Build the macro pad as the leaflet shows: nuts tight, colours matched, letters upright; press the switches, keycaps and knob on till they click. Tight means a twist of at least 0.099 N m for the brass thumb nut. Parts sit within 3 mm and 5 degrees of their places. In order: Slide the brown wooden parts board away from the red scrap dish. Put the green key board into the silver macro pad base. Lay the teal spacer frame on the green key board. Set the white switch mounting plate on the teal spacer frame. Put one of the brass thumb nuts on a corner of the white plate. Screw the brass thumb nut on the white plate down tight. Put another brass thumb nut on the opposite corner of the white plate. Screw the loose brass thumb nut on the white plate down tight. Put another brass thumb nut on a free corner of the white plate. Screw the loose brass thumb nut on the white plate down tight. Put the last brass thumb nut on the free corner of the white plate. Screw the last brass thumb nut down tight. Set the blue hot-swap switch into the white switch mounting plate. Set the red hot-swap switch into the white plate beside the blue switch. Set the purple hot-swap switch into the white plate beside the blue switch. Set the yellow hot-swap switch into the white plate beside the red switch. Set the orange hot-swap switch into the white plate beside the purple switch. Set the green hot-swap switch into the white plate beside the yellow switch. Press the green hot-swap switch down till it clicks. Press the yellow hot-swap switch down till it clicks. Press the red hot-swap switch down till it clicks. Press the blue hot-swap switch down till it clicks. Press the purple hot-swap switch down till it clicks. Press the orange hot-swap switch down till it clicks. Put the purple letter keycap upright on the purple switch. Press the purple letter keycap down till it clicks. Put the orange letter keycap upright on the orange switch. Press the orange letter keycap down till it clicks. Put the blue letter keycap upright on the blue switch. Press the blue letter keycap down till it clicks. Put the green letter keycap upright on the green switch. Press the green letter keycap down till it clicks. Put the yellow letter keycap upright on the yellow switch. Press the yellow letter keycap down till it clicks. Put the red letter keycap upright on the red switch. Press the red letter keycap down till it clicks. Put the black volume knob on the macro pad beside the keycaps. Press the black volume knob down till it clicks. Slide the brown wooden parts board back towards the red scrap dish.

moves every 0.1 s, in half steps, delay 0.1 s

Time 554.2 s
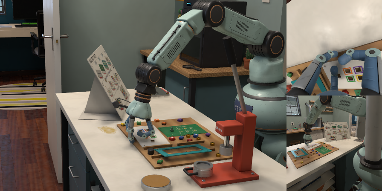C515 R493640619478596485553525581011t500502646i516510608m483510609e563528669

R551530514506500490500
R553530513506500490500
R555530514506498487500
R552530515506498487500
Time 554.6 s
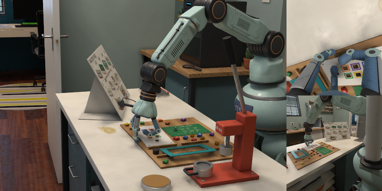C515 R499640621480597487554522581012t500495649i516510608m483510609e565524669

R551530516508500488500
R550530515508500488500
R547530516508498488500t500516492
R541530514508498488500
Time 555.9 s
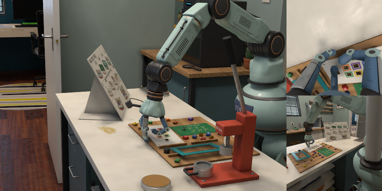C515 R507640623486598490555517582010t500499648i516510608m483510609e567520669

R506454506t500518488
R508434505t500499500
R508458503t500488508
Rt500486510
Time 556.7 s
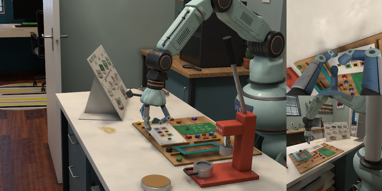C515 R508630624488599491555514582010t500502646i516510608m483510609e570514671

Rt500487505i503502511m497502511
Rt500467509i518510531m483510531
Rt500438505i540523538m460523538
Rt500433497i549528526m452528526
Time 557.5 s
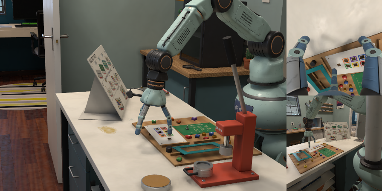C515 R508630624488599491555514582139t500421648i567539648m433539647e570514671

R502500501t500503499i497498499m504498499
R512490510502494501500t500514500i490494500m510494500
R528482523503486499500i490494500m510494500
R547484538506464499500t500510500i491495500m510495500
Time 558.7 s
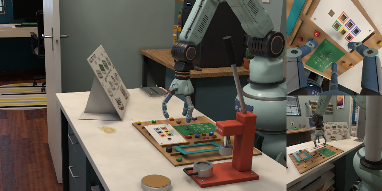C515 R540625651498600499444500583082t500445647i540523647m461523646e582494682

R546514536503460495500t500508499i489494486m511494487
R526520522502476497500t500511494i490494489m510494491
R511524509502488497500t500512491i491495494m509495495
R503516502t500512489i491495499m509495499
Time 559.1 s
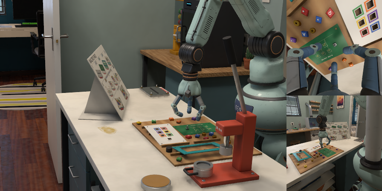C515 R548629658501600501424500565053t500458644i527515633m474515633e584491684

Rt500513491i495497500m505497500
R500500500i495497500m504498500
Rt500507498
Rt500505499
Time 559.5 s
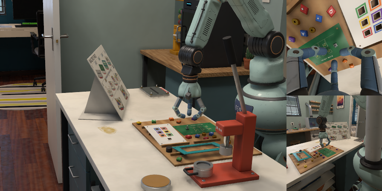C515 R548630658502600501424500565033t500472633i520511633m481511633e583492683

Rt500505500
Rt500504500
Rt500503500
hold
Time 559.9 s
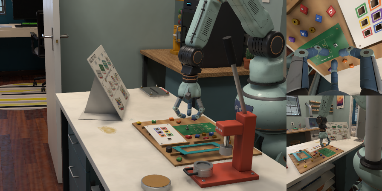C515 R548630658502600501424500565027t500478633i518511633m481511633e583492683

R500506500
R500520500
R500524500
R502514501
R502504501
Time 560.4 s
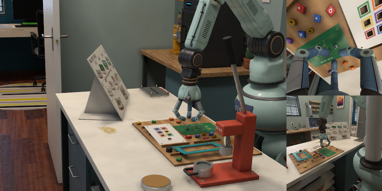C515 R548633658502600502424500565027t500479633i518511633m481511633e581495682

hold
hold
hold
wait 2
R496520495499500502500
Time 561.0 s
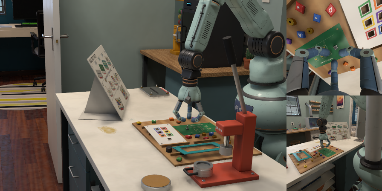C515 R548634658502600501424500565027t500479633i518511633m481511633e581495682

R491540492497500505500
R493544493
R497534498
R498518499
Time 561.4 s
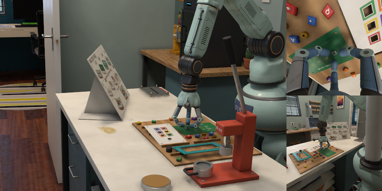C515 R547640656500600500424500565027t500479633i518511633m481511633e578499680

hold
hold
Rt500505500i496497500m504497500
hold
Ri495497500m504497500
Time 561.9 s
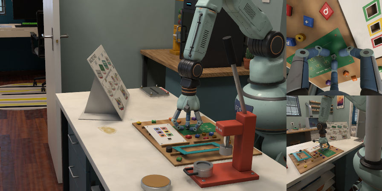C515 R547643656500600500424500565025t500480633i518510633m482511633e576501679

Rt500504500i495498500m505497500
Rt500504500i495498500m505498500
Rt500504500i495497500m505498500
Rt500500499i495497499m500500499
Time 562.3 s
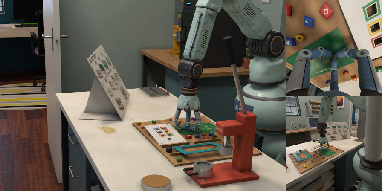C515 R547643656500600500424500565013t500485633i512507633m487507633e576501679

R500500500t500499499i495497499
Rt500504498i496498497m505497497
Rt500509495i492495493m512493492
Rt500511494i490494491m515491490
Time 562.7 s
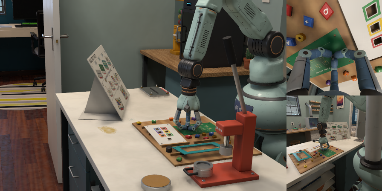C515 R547643656499600500424500565009t500485633i508504633m487508633e576501679

Rt500512492i490494491m516489488
Rm515489488
Rt500513491i488493490m516488486
Rt500515489i487492488m517486484
hold
R500498500
R500496500
R500490500
R500486500
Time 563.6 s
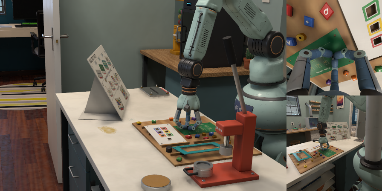C515 R547642656500600500424500565008t500486633i507504631m489508633e577500679

R500484500i488493490m517485483
R502480501
R500464504i490495492
R497450512
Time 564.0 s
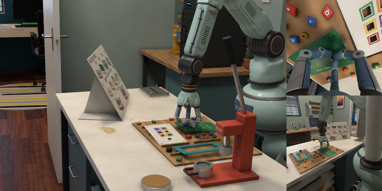C515 R547639656500600500424500565006t500486633i505503630m489508633e579498680

R492452545i492496494m517484483
R485462578
R479476606
R477490621501502498500t500515488i493497495m516483483
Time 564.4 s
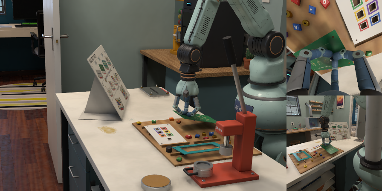C515 R545629666499600500424500565005t500486634i504502629m489508633e583491688

R478498624501508498500
R476498622500516500500
R474498621500526500500i494498496m516482482
R475500627499536497500
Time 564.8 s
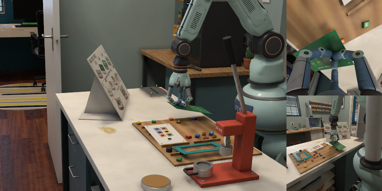C515 R540627692500600499428501569005t500486634i504502629m489508633e581488702

R476500622499542497500i495498497
R476498622500544500500
R476498622501548498500
R476500622499552497500t500516487i496499498
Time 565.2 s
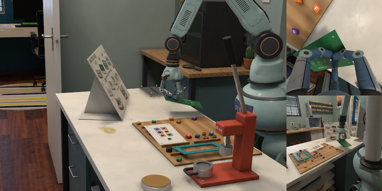C515 R535627719500600497452503588005t500486634i504502630m489508633e578489716

R474500626499554497500
R475500627499554497500i496499499m515481481
R475498624500556496500
R475498624500556496500i497500500
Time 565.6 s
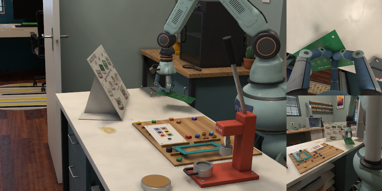C515 R530627746501600495489505599005t500486634i504502630m489508633e575493730

R474500626502554497500
R476500625500552496500
R476500625500550496500
R475498624500546496500
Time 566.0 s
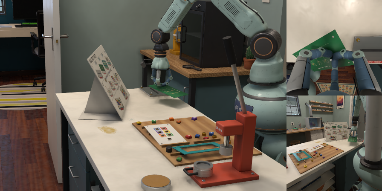C515 R524626773502600493530506595005t500486634i504503631m489508633e572500744

R475498624501542498500t499516486i498500500
R475500624501538498500
R478502612501530498500
R480504601501520498500
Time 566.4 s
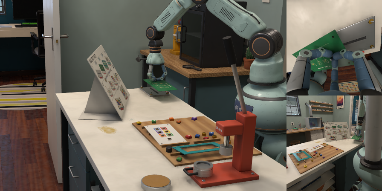C515 R519626801503600492559505581006t500486633i504503631m489508633e570512760

R483516582501510498500
R488530556
R493536533502500501500t499516486i499499500
R497532512
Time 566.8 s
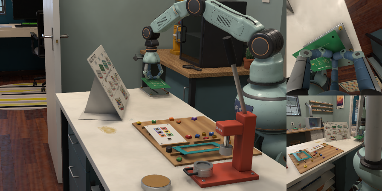C515 R515630819503600491567504575006t500486633i504503631m489508633e569527770

R499520502
hold
hold
hold
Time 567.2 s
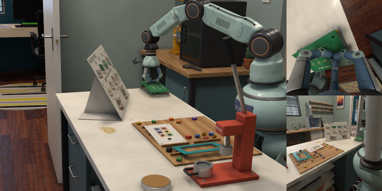C515 R515634820503600492566504575006t500486633i504503632m489509633e568530772

Rt499516486i500499500
hold
hold
R498508506488504492500
R498516511479506484500
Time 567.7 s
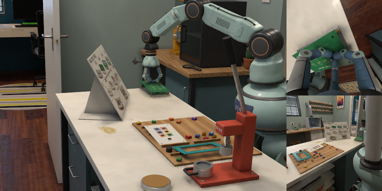C515 R515634820503600492566504575006t500486633i504503632m489509633e568530772

R499518509484504487500
R501510503
R501506498
R501508498
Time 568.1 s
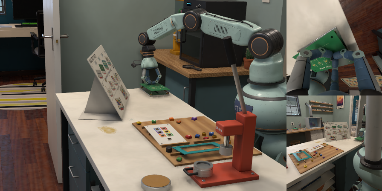C515 R515637821510598482569506572006t500487633i505503632m489509633e567543776

R500508500
R499506502
R500506500
R500508500
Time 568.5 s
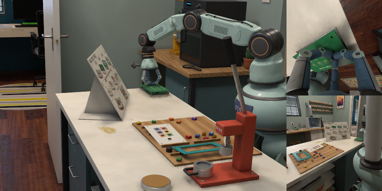C515 R515638821510598482569506572006t500487633i504503632m489509633e567545776

R500514500
R500518500
hold
hold
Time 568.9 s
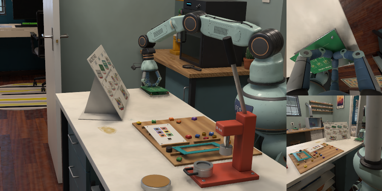C515 R515641821510598482569506572006t500487633i505503632m489509633e567546777

hold
R501492498
R501482498
R500478500
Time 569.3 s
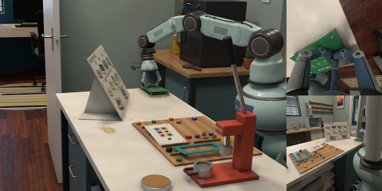C515 R515640821510598482569506572006t500487633i505503632m489509633e567546776

R500482500
Rt499515487i498501500
hold
hold
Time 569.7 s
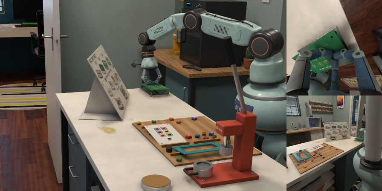C515 R515637821510598482569506572006t500487633i505503632m489509633e567543776

hold
hold
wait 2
R500496500506504499500
R501496498509510497500
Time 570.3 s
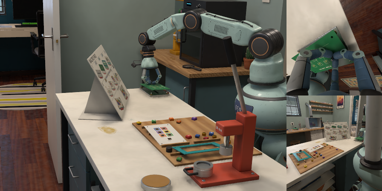C515 R515637821510598482569506572006t500487633i505503632m489509633e567543776

R499498497508508495500
R499504497
R500508500
R502508501
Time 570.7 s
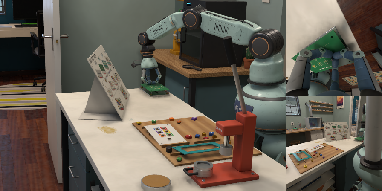C515 R515637821511598486572501569006t500487633i505503632m489509633e566541774

R500506500
R500506500
R500508500
R500508500
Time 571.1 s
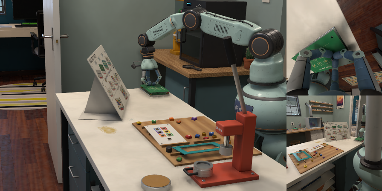C515 R515638821511598486572501569006t500487632i505503632m489509633e566542775

R500514500
R500514500
R500508500
hold
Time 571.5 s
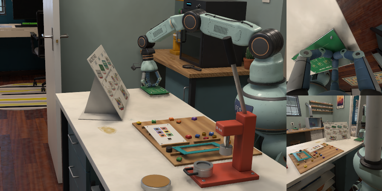C515 R515641821511598486572501569006t500487632i505503632m490509633e566544775

hold
Rt499511491i499500499m514486485
Rt500504497i499500500m504494496
Rt500499500i501501500m499500500
Rt500496500i503502500m497502500
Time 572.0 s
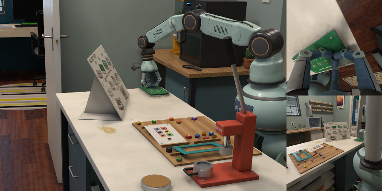C515 R515641821511598486572501569006t500487632i505503632m490509633e566544775

Rt500494500i505503500m495503500
Rt500491500i513507500m491504500
Rt500494500m494501500
Rt500497500
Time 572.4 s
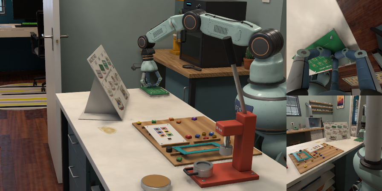C515 R515641821511598486572501569017t500481633i510506632m485512633e566544775

Ri506503501
Ri505502501
Ri504502502
Ri504502502m499499499
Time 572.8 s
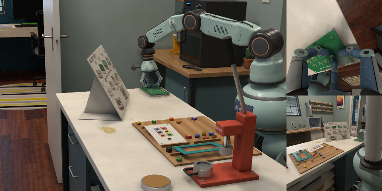C515 R515641821511598486572501569028t500478633i518511631m482512633e566544775

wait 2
R500492500i503501502
R500480500t500495500i509504502m495503500
R501464498i505503500
R501448491502498501500i502502499
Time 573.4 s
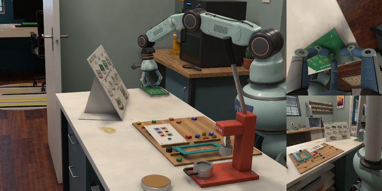C515 R515639821511598486572501569032t500477633i522512633m480511632e566543775

R506440466501494503500i499500499
R511442435499492502500
R517462407499490502500
R521484385499488502500
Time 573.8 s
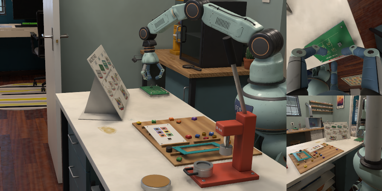C515 R516627814510599487570502572039t500473633i524514632m476514632e568527769

R522496376499486502500
R522498374499484502500
R522498376499484502500
R522498376501484503500
